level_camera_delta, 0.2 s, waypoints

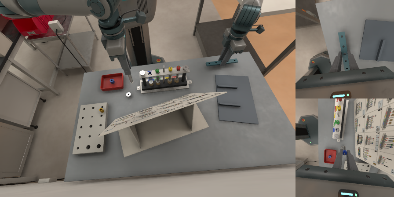R -126 422 358, -1 100 0, 7 0 -100, 16. L 357 623 538, 0 100 1, 7 1 -100, 23. Camera 659, -9 88 46, 99 10 0

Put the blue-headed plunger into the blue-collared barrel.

R575487556501502499484 L500500500500502500490
